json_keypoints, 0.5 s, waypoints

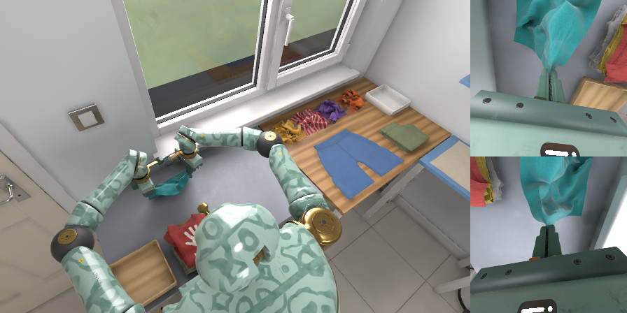R 588 -95 166, 3 5 -100, 96 26 4, 2. L 588 85 161, 5 -2 -100, -100 0 -5, 2. Base. Camera 7 117 1049, 49 -37 -79, -56 -83 5
{"right": {"points": [584.2, -100.4, 286.2, 577.2, -97.5, 165.9, 598.4, -91.8, 166.9]}, "left": {"points": [582.4, 87.1, 280.8, 577.2, 85.3, 160.4, 599.4, 85.2, 161.5]}, "base": [0.0, 0.0, 0.000]}

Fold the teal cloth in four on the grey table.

{"right": {"points": [575.5, -104.5, 360.9, 572.0, -102.5, 240.5, 591.8, -100.0, 241.7]}, "left": {"points": [578.9, 95.8, 356.6, 573.8, 95.3, 236.1, 597.9, 95.2, 237.5]}}
